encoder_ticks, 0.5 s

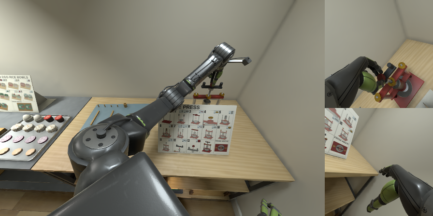R joints 26 47 -90 129 -47 -86 96, 367 -134 72, 58 0 -81, 81 -2 58, 96, tips 15 -12 123, 21 106 124, 4 106 125, -13 107 122, -28 104 102. L joints 73 21 -26 60 14 -95 34, 679 329 314, 0 0 -100, -86 -52 0, 17, tips 17 -32 124, 24 -64 125, 6 -65 125, -10 -40 64, -21 -40 58. Torso joints 452. Base. Head 51 43. Camera 75 65 647, 46 57 -68, 78 -63 0
2346,2578,1020,3519,1512,1072,3142,96,15,-12,123,21,106,124,4,106,125,-13,107,122,-28,104,102,2875,2291,1751,2730,2210,970,2440,17,17,-32,124,24,-64,125,6,-65,125,-10,-40,64,-21,-40,58,452,0,0,2048,2632,2532

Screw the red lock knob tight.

2347,2578,1021,3518,1514,1073,3142,96,15,-12,123,21,106,124,4,106,125,-13,107,122,-28,104,102,2932,2337,1829,2544,2585,1065,1721,19,17,-31,124,24,-66,125,6,-67,125,-10,-40,63,-21,-40,57,452,0,0,2048,2630,2531
